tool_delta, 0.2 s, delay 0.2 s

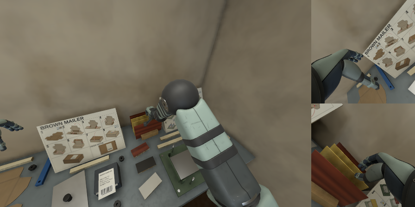R -47 510 527, -14 94 31, -40 -34 85, 16, tips 13 25 105, 20 54 106, 5 54 105, -8 34 56. L -573 359 248, 0 100 0, 38 0 -93, 81, tips 13 10 103, 18 -89 104, 3 -89 105, -11 -90 102. Base. Head -22 37. Camera 717, 0 60 80, 100 0 0

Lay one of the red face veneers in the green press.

R504476542500501498501t500500500i500500500m500500500r500500500 L500500500500500500500 B500500500
